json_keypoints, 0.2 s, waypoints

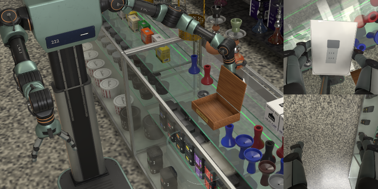R 658 -236 1190, 0 0 -100, 0 100 0, 126, tips 0 -75 146, 12 74 147, -12 74 147. L 323 757 955, 5 19 -98, 90 -44 -4, 84, tips 0 54 146, 12 -47 147, -12 -47 147. Camera 1886 -327 2253, -77 28 -58, 39 92 -7
{"right": {"points": [657.9, -235.7, 1309.8, 657.7, -309.1, 1190.0, 657.6, -163.0, 1189.6], "thumb": [0.0, -74.9, 145.6], "index": [11.5, 73.6, 146.7], "middle": [-11.5, 73.6, 146.7]}, "left": {"points": [317.1, 734.6, 1073.2, 369.7, 734.1, 953.4, 276.4, 779.9, 957.4], "thumb": [0.0, 54.2, 146.0], "index": [11.5, -46.9, 146.6], "middle": [-11.5, -46.8, 146.6]}}

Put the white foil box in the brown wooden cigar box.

{"right": {"points": [656.9, -236.3, 1310.0, 656.9, -309.6, 1190.2, 656.8, -163.5, 1189.9]}, "left": {"points": [303.9, 723.2, 1088.3, 337.2, 723.3, 964.7, 256.1, 759.5, 975.2], "thumb": [0.0, 39.7, 146.2], "index": [11.5, -34.4, 145.7], "middle": [-11.5, -34.4, 145.7]}}
